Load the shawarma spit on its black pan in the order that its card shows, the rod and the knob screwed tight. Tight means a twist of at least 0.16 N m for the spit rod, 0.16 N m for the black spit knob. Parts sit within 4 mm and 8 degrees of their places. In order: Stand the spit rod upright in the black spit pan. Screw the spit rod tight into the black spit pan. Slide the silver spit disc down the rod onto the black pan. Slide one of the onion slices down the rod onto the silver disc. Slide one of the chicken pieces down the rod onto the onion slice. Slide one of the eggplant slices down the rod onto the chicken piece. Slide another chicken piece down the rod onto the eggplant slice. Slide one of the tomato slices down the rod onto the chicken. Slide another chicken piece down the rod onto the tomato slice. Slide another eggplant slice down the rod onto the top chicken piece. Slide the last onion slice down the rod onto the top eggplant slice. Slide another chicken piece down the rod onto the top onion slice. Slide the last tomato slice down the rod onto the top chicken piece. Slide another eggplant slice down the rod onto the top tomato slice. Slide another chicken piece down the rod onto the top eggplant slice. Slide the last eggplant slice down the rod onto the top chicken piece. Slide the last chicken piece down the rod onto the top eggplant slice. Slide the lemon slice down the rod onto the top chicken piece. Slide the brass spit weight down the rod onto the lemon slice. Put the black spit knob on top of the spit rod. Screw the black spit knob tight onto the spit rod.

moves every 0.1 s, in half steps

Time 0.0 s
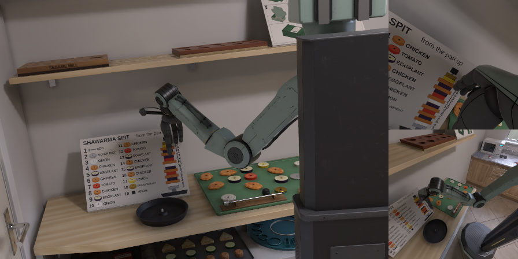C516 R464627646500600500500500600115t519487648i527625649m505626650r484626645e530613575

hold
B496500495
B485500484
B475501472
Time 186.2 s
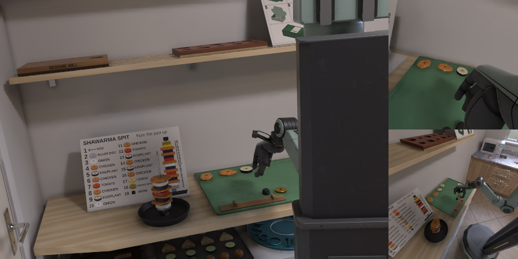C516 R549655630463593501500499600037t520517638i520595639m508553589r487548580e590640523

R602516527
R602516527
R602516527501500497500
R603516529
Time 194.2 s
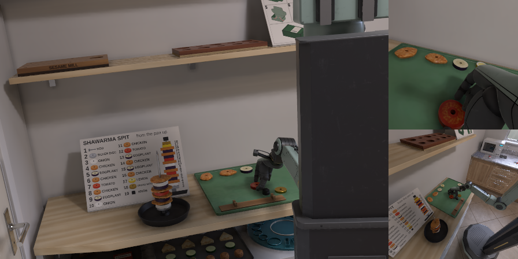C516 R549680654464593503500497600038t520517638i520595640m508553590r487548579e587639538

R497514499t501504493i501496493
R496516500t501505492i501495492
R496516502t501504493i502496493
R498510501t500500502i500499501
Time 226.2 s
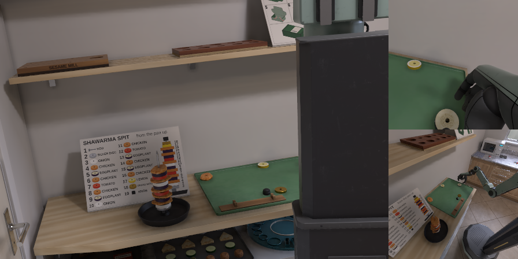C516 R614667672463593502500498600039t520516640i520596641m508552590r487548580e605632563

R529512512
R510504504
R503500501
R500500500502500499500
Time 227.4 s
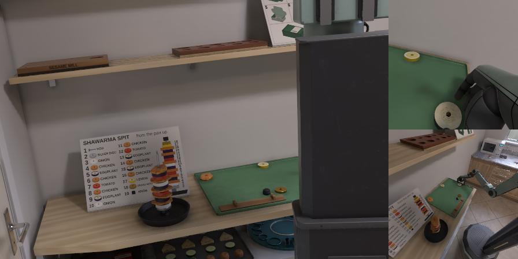C516 R613677673464593502500497600039t520516640i520596641m508552590r487548580e605632563

R487530501
R496518500
R499512498t501502496i501498496
R497514499t501505492i502495492
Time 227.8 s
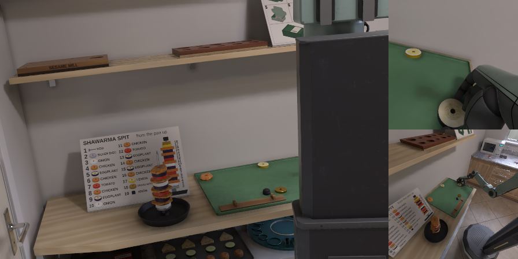C516 R612681673464593502500498600037t521518637i520594638m508552590r487548580e604632563

R496516502t501505492i502495492
R497512503i500498498
R496506502t499501503i500498503m500500499r500500499
R497504499t499502504i500496503m500499496r500500496
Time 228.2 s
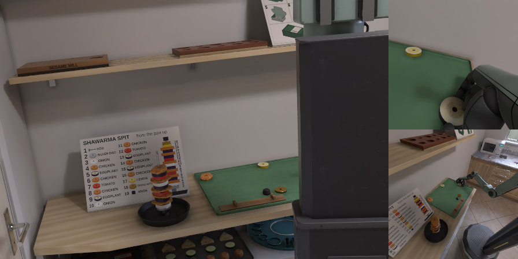C516 R611682674464593503500497600032t522521632i521592635m508552589r487548579e604632562

Rt499502504
Rt500503499i501495497m500500496r500500496
Rt499503499i501495497m500500496r500500497
R497504499m500500496r500500497
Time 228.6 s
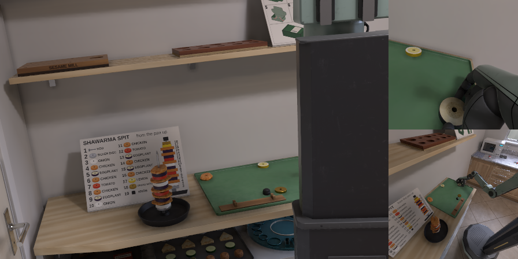C516 R611682674464593502500497600030t522522632i521591634m508552584r487548575e604632562

R502490499m500500496r500500497
R501470497m500500496r500501497
R493444494
R474432485t501503499i500497499m500501497r500501498
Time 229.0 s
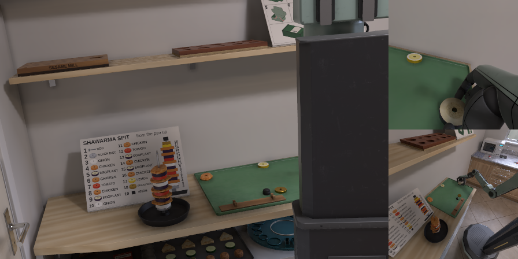C516 R610674673464593503500497600030t520522633i521590634m508552579r487549571e604633562

R446440474
R422452467r500501498
R412458465
R409460464
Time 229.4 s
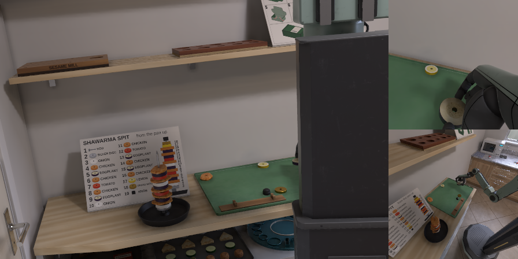C516 R593663665465594503501497600030t521522632i521590634m508553577r487550569e597636555

R409460464
R409460464
R409460464
R409460464
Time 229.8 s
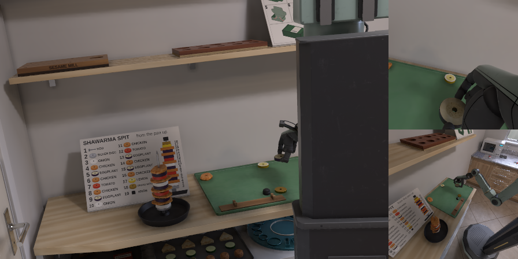C516 R573654657465594503501497600030t521523632i521590634m508553577r487550569e591638547

R409462464
R409462464i500497499m500501499r499501500
R409460464t501503499
R409460464
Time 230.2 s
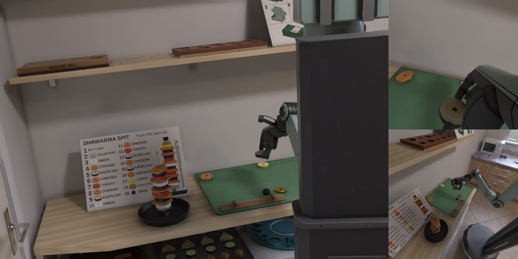C516 R552645649465594503501497600030t522523632i521589633m508554577r486551569e587638544

R409460464
R409460464
R412460465
R412460465
